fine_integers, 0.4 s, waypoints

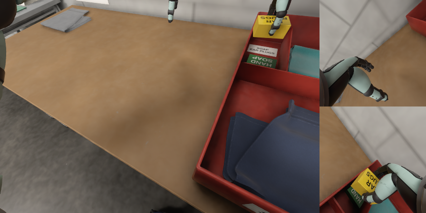R 714 -127 965, 2 -1 -100, 100 -6 2, 43, tips 11 11 104, 17 67 105, 3 67 105. L 700 136 1002, -1 9 -100, -99 -13 0, 71, tips 12 3 105, 18 -81 105, 3 -81 105. Base. Head 17 34. Camera 258 26 1173, 54 24 -80, 28 -96 -10
71426,-12668,96456,22802,21368,132,4347,1142,1084,10418,1727,6661,10514,301,6721,10496,70048,13583,100181,-23180,20321,1009,7064,1226,251,10459,1760,-8095,10537,340,-8052,10523,0,0,0,3002,6001

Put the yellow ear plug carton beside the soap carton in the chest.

80664,-17582,94817,22917,21036,285,2928,1349,3625,9852,1695,4994,10221,333,5805,10301,70042,13605,100178,-23183,20324,1012,7106,1232,243,10462,1756,-8131,10525,341,-8033,10523,1,3,2,2999,5999
